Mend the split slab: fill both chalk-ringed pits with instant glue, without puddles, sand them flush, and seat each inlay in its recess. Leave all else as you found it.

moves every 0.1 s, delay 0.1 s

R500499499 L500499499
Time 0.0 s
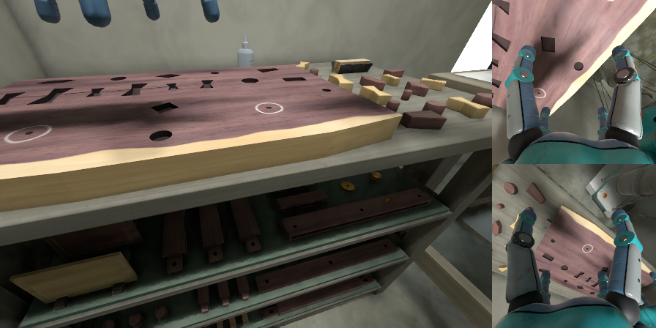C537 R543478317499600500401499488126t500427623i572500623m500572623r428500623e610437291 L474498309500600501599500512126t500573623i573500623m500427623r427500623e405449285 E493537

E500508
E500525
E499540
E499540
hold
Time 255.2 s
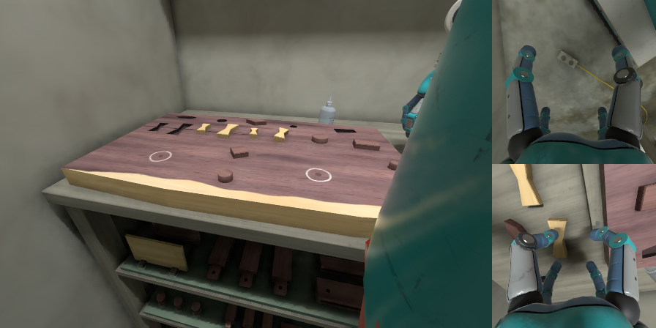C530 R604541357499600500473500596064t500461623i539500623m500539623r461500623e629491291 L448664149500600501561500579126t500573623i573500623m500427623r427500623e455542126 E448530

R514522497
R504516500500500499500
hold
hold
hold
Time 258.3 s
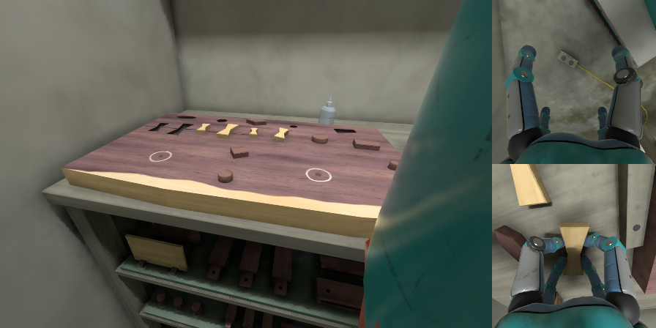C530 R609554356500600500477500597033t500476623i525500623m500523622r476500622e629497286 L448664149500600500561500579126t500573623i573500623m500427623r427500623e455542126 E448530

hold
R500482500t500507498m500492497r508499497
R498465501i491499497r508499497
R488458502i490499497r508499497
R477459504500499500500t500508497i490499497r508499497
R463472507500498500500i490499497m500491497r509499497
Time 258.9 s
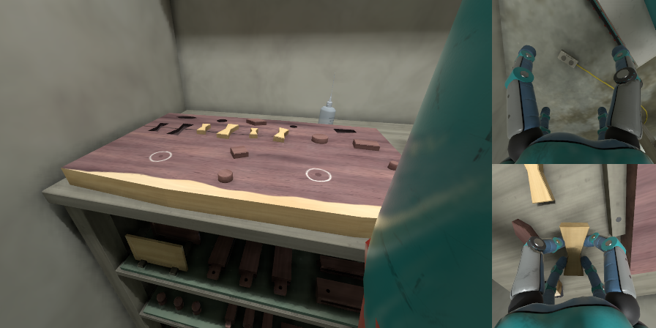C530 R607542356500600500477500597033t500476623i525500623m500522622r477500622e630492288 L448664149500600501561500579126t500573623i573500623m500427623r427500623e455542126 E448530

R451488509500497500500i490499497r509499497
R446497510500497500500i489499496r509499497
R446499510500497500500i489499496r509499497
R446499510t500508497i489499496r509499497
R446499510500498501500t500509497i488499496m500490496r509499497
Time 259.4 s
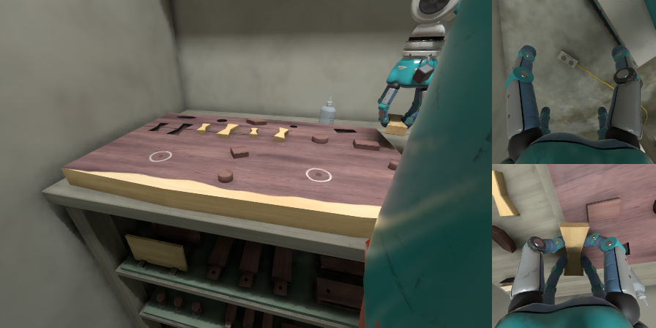C530 R582535361500600500471500596033t500476623i525500623m500522622r477500622e625490304 L448664148500600500561500579126t500573623i573500623m500427623r427500623e455542126 E448530

R446499510501497501500i488499495r510499496
R446499510501497500500t500509496i487499495m501489495r510499496
R446498509500497500500i488499495r510499496
R447498509500497501500i488499495r510499496
R447499510500497501500i488498496r510498496
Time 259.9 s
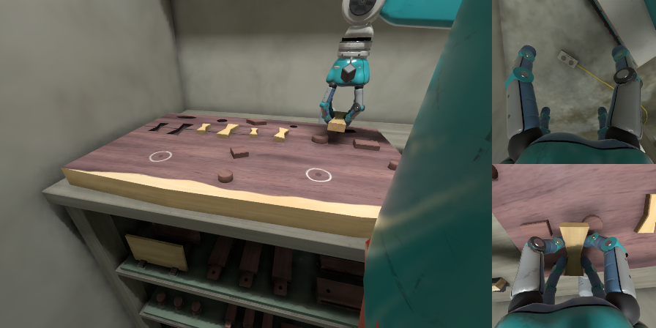C530 R551535366501600500467500594032t500476623i525500623m500522622r477500622e611486326 L448664149500600500561500579126t500573623i573500623m500427623r427500623e455542126 E448530

R447499510500497501500t500509497i488498496m501490496r510498496e461487534
R449499510i488498496m501490496r510498496
R451499509500498501500i488498496m501490496r510498496e458509525
R449499509500497501500i488498495m501490496r510498496e455517522
R446498510501497501500i488498495m501490496r510498496
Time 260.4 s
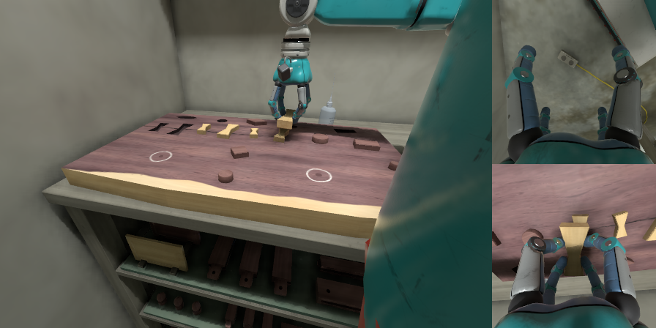C530 R523535371500600500462501593032t500476623i525500623m500522622r477500622e589484343 L449664149500600501561500579126t500573623i573500623m500427623r427500623e455542126 E448530

R445498510501497501500i488498495m501490496r510498496
R446498509500497500500i488498495m501490496r510498496
R446498509500497500500i488498496m501490496r510498496
R445498509501497501500i488498496m501490496r510498496
R446499510501497501500i488498496m501490496r510498496
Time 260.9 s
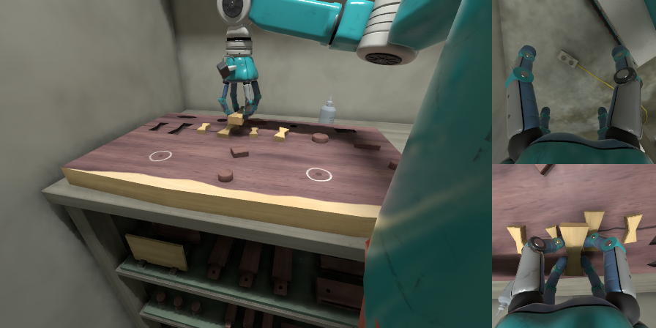C530 R493534377500600499457501590032t500476623i525500623m500522622r477500622e560493351 L448664148500600500561500579126t500573623i573500623m500427623r427500623e455542126 E448530

R447499510i488498495m501490496r510498496
R446498509500498500500t500509496i488498495m501490496r510498496
R446498509500497500500i488498495m501490496r510498496
R454501508501497501500i488498495m501490496r510498496
R465505507501498501500i488498495m501490496r510498496
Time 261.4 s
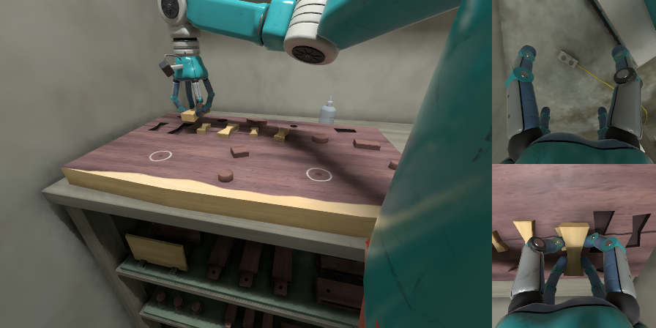C530 R463534382501600499453501588032t500476623i525500623m500522622r477500622e526491349 L449664148500600500561500579126t500573623i573500623m500427623r427500623e456542126 E448530

R481504504i488498495m501490496r510498496
R494501501i488498495m501490496r510498496
Ri488498496m501490496r510498496
R501499501i488498496m501490496r510498496
Ri488497496m501490496r510497496
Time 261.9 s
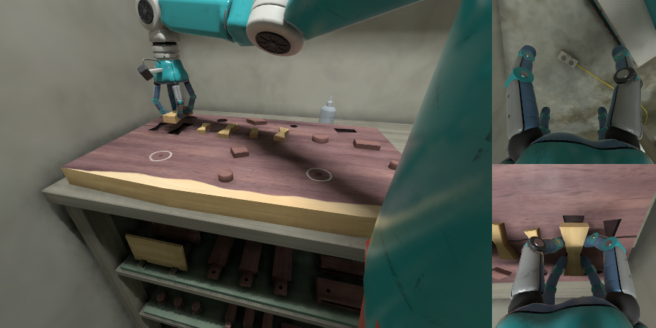C530 R453536383500600500451500587032t500476623i525500622m500522622r477500622e514488345 L448664148500600500561500579126t500573623i573500623m500427623r427500623e455542126 E448530

Ri488497495m501490496r510497496
Ri488497495m501490496r510497496
Ri488497495m501491496r510497496
Ri488497496m501491497r510497497
Ri488497496m501491497r510497497
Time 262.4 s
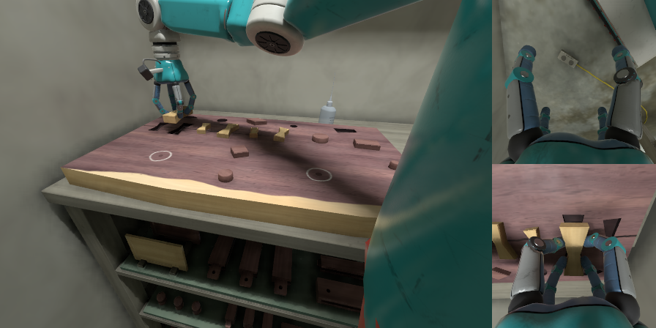C530 R453536384500600500451500587032t500476623i525500622m500522622r477500622e514487344 L449664148500600500561500579126t500573623i573500623m500427623r427500623e456542126 E448530

R501498499i488497496m501490496r509497496
Ri488497496m501490496r509497496
Ri488497496m501490496r509497496
Ri488497495m501490496r509497496
Ri488497495m502490496r509497496
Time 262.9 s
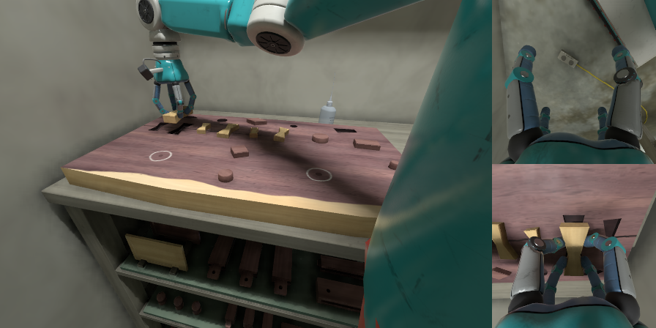C530 R453536383500600500451500587032t500476623i525500623m500522622r477500622e514488345 L449664148500600500561500579126t500573623i573500623m500427623r427500623e456542126 E448530

Ri488497495m502490496r509497496
R501502498i488497496m502490497r509497497
R501511496499499500500i488497496m502490497r509497497
R500516495498499501500i488497496m502490497r509497497
R500514497i488497496m502490496r509497497
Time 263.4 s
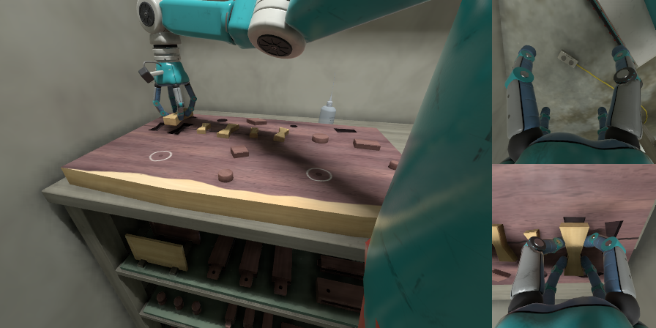C530 R453539383500600499451501587032t500476623i525500623m500522623r477500622e514489344 L448664148500600500561500579126t500573623i573500623m500427623r427500623e455542126 E448530

R500510499i488497496m502490496r509497497
R501507502i488497496m502490496r509497497
R501504503i488497495m502490496r509497496
R501505502i488497495m502491496r509497496
R501506501i488497495m502491496r509497496
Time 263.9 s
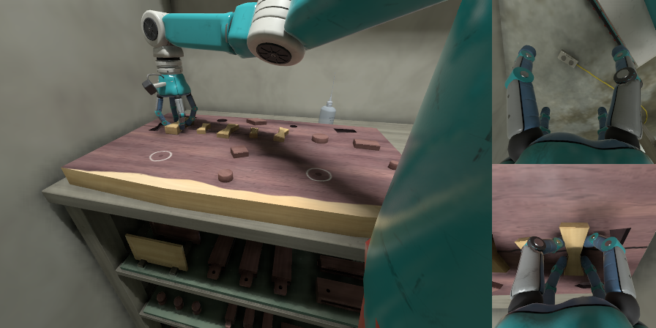C530 R453544383499600498450501587032t500476623i525500623m500522622r477500622e514491344 L448664149500600501561500579126t500573623i573500623m500427623r427500623e455542126 E448530

Ri489497496m502491496r509497496
Ri489497497m502491497r509497497
Ri489497497m502491497r509497497
Ri489497496m502491497r509497497
R501504501t500514494i482497493m502484493r516497494
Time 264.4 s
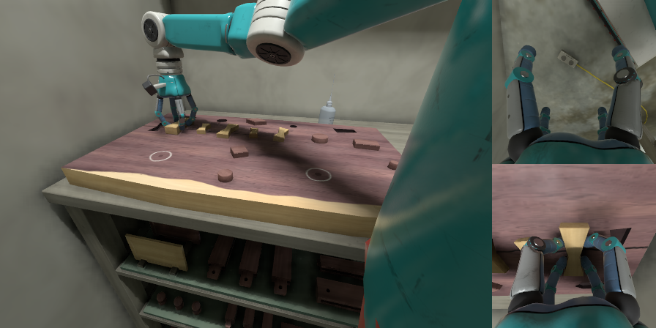C530 R453544383499600498450501587032t500477622i524500622m500522622r477500622e514491344 L448664149500600501561500579126t500573623i573500623m500427623r427500623e455542126 E448530

R501501501t500522489i472497485m502474485r526497486
R501497501t500524487i468497482m502470482r529497483
R501492501i468497482m502470482r529497483
R501486500i468497481m502470481r529497482
R501482499i468497481m502470481r529497482
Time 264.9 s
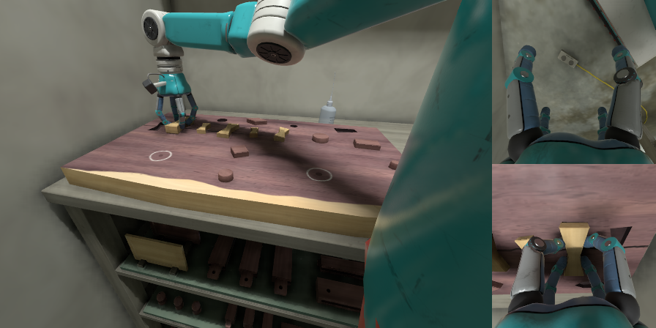C530 R453543383499600498451501587030t500478622i524500622m500522622r478500622e514491344 L449664148500600500561500579126t500573623i573500623m500427623r427500623e456541125 E448530

R501483499i468497481m502470481r529497483
R500490500i468497481m502470481r529497483
R500496500i468497481m502470481r529497483
Ri468497481m502470481r529497483
Ri468497481m502470481r529497483
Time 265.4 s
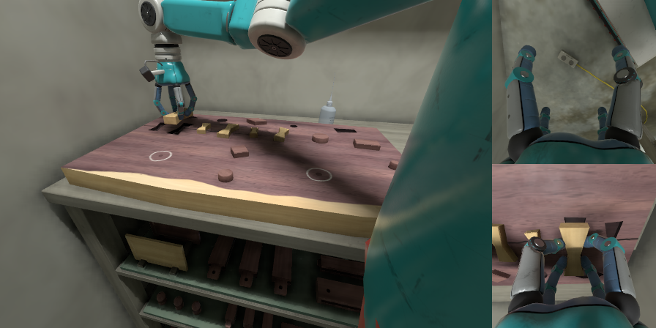C530 R453537383499600498451501587030t500478622i524500622m500522622r478500622e515489345 L449664148500600500561500579126t500573623i573500623m500427623r427500623e456542126 E448530

Ri468497481m502470481r529497483
Ri468497481m502470481r529497483
Ri468497481m502470481r529497483
Ri468497481m502470481r529497483
R500501500i468497481m502470481r529497483
R500508499501501501500i468497481m502470481r529497483
R500512499i468497481m502470481r529497483
R501511500501501501500i468497481m502470481r529497483
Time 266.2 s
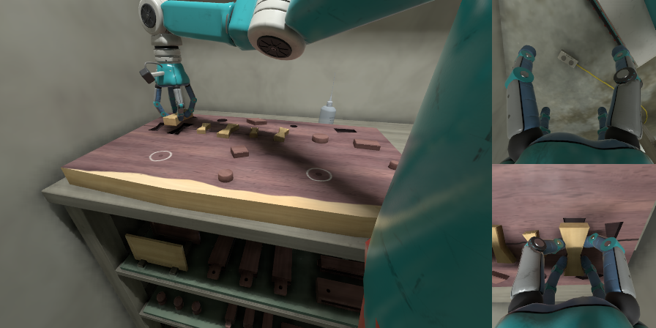C530 R453539383499600499451501587030t500478622i524500622m500522622r478500622e515490344 L449664148500600500561500579126t500573623i573500623m500427623r427500623e456542126 E448530

R501508500i468497481m502470481r529497483
Ri468497481m502470481r529497483
R500500499i468497481m502470481r529497483
Ri468497481m502470481r529497483
Ri468497481m502470481r529497483
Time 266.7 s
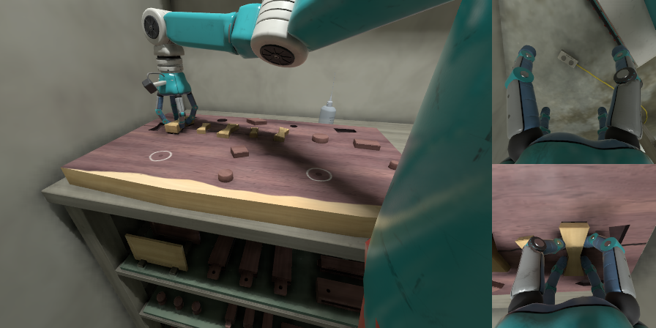C530 R453543383498600499452499588030t500478622i524500622m500522622r478500622e516492344 L449664148500600500561500579126t500573623i573500623m500427623r427500623e456542126 E448530

Ri468497481m502470481r529497483
Ri468497481m502470481r529497483
R500499500i468497481m502470481r529497483
R500500500i468497481m502470481r528497483
R500501500i468497481m502470481r528497483
R501502500i468497481m502470481r528497483
R501503500i468497480m502470481r528497483
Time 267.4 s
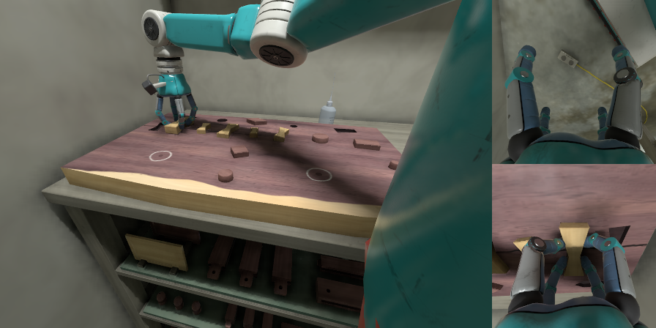C530 R453544383498600499452499588030t500478622i524500622m500522622r478500622e515492344 L449664148500600500561500579126t500573623i573500623m500427623r427500623e456542126 E448530

R500503499i468497481m502470481r528497483
R500502499i468497480m502470481r528497483
Ri468497480m502470481r528497483
Ri468497480m502470481r528497483
Ri468497480m502470481r528497483
Rt500522488i468497481m502470481r528497484
R500500500t500514493i479498490m502480490r518498491
Rt500502499i496500499m500496499r503500499
Rt500499500i501500500m500501500r499500500
Rt500498500i503500500m500503500r497500500
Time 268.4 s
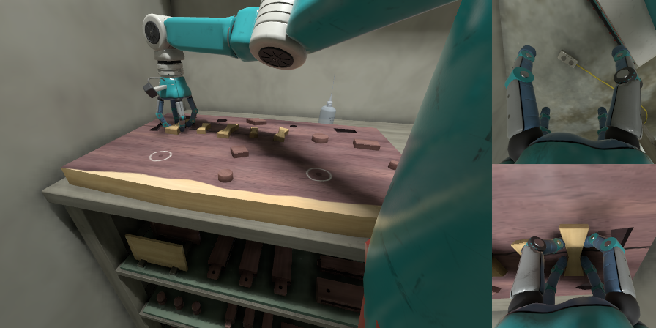C530 R453545383498600499452499588031t500477622i524500623m500522622r478500622e515493344 L448664149500600500561500579126t500573623i573500623m500427623r427500623e455542126 E448530

Rt500497500i504500500m500504500r497500500
R500499499t500494500i506500500m500507500r493500500
R501493499t500486501i513500501m500514501r486500501
R503479499t500485501i514500501m500515501r486500501
R511468498t500491501i509500501m500509501r492500501e516489511
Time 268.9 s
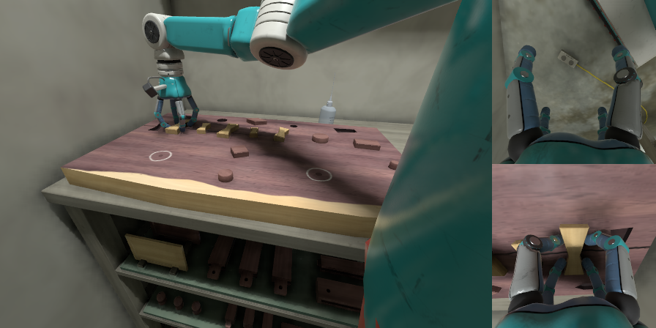C530 R453545383498600499452500588046t500470622i531500623m500529623r470500622e515492344 L449664148500600500561500579126t500573623i573500623m500427623r427500623e456542126 E448530

R527469495t500498500i502500500m500503500
R543478492500499499500t500502500m500499500
R551489491
R553496490
R554498489
